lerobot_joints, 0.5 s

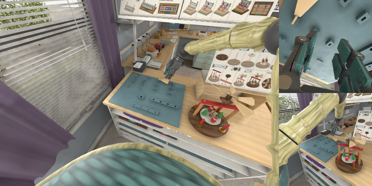R joints 120 4 34 71 -12 -58 90, 865 70 157, -15 33 -93, -92 -40 1, 40. Torso joints 671. Camera 125 30 660, 64 26 -72, 38 -93 0
{"j1.pos": 119.6, "j2.pos": 4.2, "j3.pos": 34.1, "j4.pos": 71.1, "j5.pos": -12.1, "j6.pos": -57.8, "j7.pos": 89.5, "grip.pos": 36, "t1.pos": 671.0}

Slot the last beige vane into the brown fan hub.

{"j1.pos": 112.8, "j2.pos": 2.7, "j3.pos": 36.2, "j4.pos": 64.3, "j5.pos": -4.6, "j6.pos": -48.5, "j7.pos": 101.0, "grip.pos": 36, "t1.pos": 671.1}
